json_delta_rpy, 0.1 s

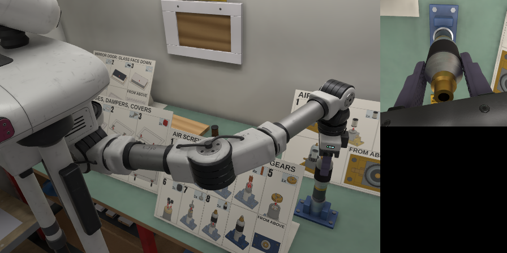R 672 -473 1021, 0 0 -100, 92 39 0, 44. Base. Camera -69 -676 1638, 61 58 -55, 65 -76 -9

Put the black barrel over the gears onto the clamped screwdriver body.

{"arm": {"position": {"x": 0.0, "y": 0.2, "z": -2.4}, "grip": 0.31}}
